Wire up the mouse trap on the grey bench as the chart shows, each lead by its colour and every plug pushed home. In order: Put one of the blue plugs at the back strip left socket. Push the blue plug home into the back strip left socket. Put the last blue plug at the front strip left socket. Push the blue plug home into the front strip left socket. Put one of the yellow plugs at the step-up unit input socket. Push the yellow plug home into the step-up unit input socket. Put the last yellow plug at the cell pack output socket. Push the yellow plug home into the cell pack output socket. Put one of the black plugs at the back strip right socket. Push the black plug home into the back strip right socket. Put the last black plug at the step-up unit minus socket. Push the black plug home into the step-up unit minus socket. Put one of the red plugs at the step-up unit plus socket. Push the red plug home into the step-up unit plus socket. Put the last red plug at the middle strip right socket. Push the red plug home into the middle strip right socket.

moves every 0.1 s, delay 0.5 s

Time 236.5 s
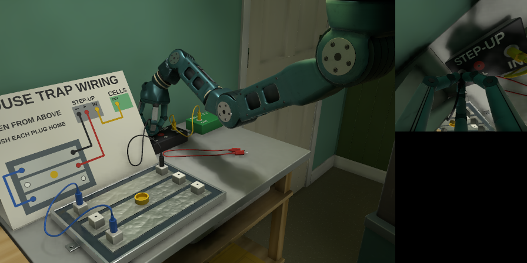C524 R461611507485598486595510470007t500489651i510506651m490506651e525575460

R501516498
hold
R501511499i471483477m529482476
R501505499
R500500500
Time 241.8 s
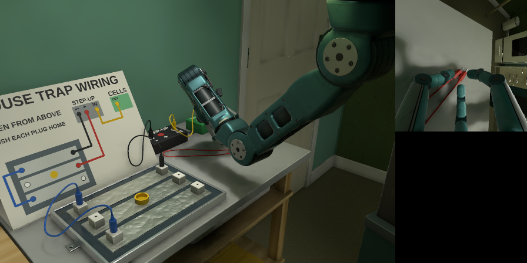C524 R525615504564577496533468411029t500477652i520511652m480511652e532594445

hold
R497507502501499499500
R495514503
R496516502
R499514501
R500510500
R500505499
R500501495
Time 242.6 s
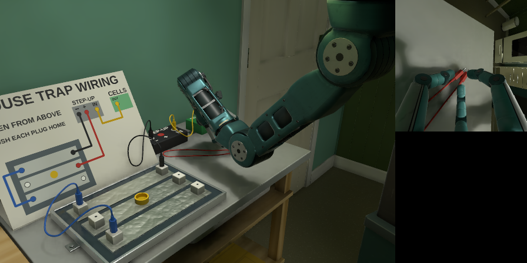C524 R525618504564576497534468411029t500477652i520511652m480511652e533594444

R500501492
R501501491
R503501493
R506501496
R508501498t500499501
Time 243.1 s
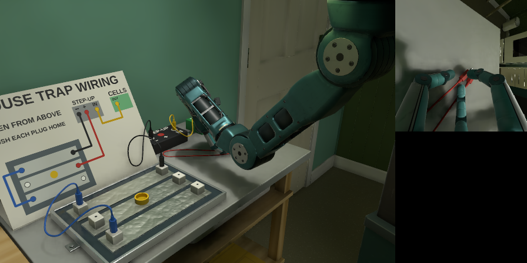C524 R524622505565576497534468411029t500477652i520511652m480511652e533595443

R509501500
R508501502
R506500503t500498501
R503499504
Rt500497501
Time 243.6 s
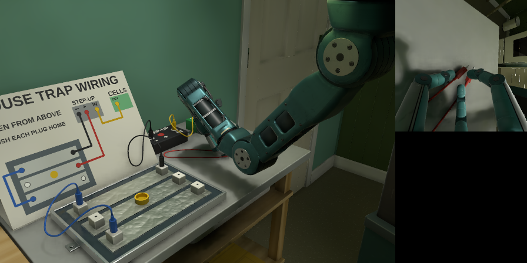C524 R526623501564576498534469411029t500478652i520511652m480511652e534597441

R500499501
hold
hold
Rt500501500
hold
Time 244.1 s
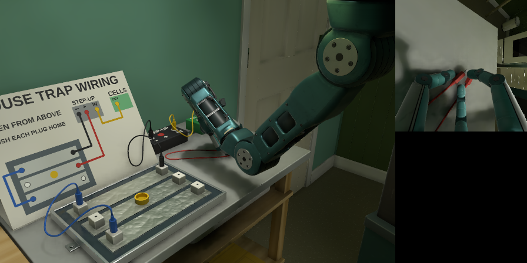C524 R528622503564576497534468411029t500477653i520511652m480511652e536598441

hold
R501500500499501500500
R502500500
R501503501
R500505500500501501500
R500505500t500499500
hold
Rt500497500
Rt500497501
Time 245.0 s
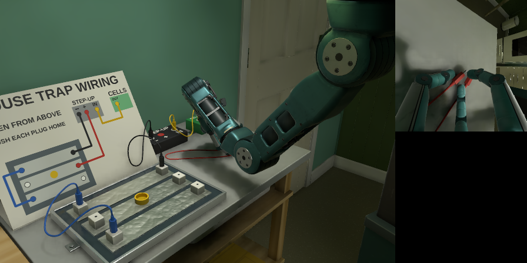C524 R529622503565576496533467411029t500477653i520511652m480511652e536597442

Rt500500501i498499500m501499501
Rt500502501i496498500m503498501
Rt500503501
Rt500503501i496498500m504498500
Rt500503501i496498500m504498500
Rt500503501i496498500m504498500
Rt500499501i496497500m501500500
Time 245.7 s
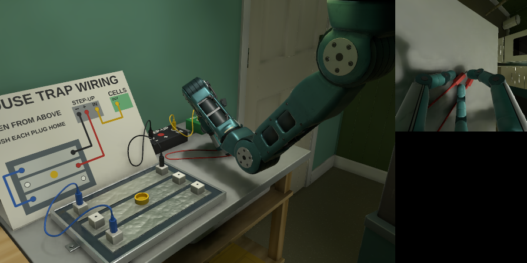C524 R529623503564577496532468411026t500479652i519511652m481511652e536597442

Rt500498500i495497500m499500500
Rt500505497i494496496m508496496
Rt500516493i483490488m520488488
Rt500524486i474485478m530483477
Ri478487482m528484479
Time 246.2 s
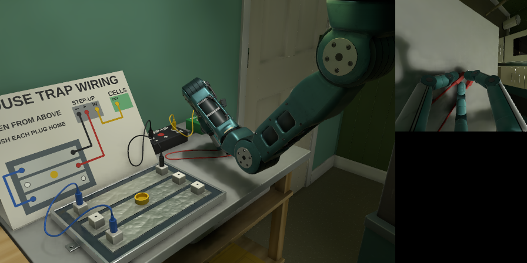C524 R528623503564577496532468411014t500485652i513508653m486508653e536597442

Rt500518489i488493491m524486482
Rt500518489i489493492m525485481
R500504499t500519489i488493492m526484480
Rt500520488i487493491m527484479
R501505499t500521487m527483478
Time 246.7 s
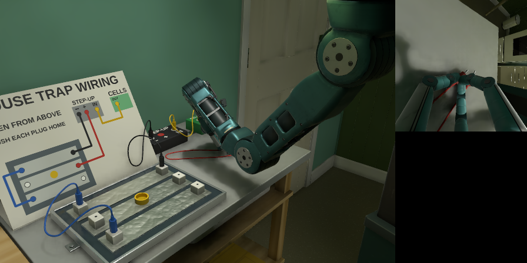C524 R529623503564577496532468411000t500489650i502501646m490506651e536597442

Rt500522486i486492490m528482476
Rm529482475
R501506500t500523485i485491489m529481474
R501505500m529481474
R501502499i486491490m529481474
R501498499m529481474
R500494500m529480473
R500489500t499521487i489494493m527481477
R500485500t499515491i489494492m521485483
R500485500m521485484
R500490500m521485484
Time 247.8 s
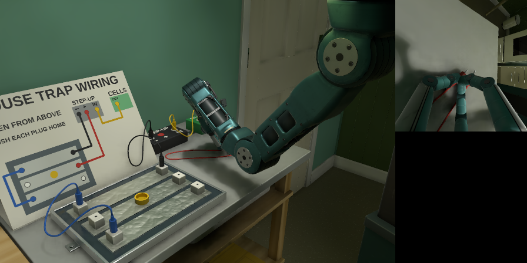C524 R529623503564577496532468411000t500489650i501501646m490506651e536597442

Rt499516491m521485484
Rt499516491m520485484
R500500500t499516491m520485484
Rm521484484
Rm521484483
